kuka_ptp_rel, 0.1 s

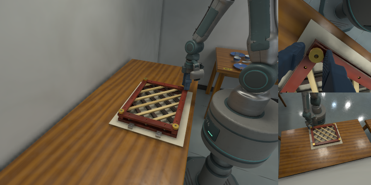R joints 49 16 143 9 26 -53, 245 -223 77, 1 10 -100, 8 99 10, 41. Torso joints 202. Base. Camera 571 570 576, -3 -83 -56, -100 3 2

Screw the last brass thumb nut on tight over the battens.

PTP_REL {A1 -0.17, A2 0.17, A3 -0.21, A4 -2.12, A5 0.39, A6 -9.03}
